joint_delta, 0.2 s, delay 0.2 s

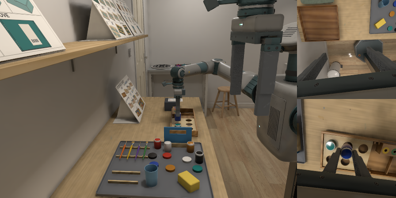R joints 126 80 -122 120 -83 90 44, 449 -471 111, 0 1 -100, -10 -99 -1, 38. L joints 164 55 -122 100 134 -115 42, 395 394 477, 0 0 -100, 0 -100 0, 128. Torso joints 606. Base. Camera 594 861 627, 3 -95 -30, -100 -2 -4

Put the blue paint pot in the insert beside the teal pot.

R475508492502472479499490 B500500500
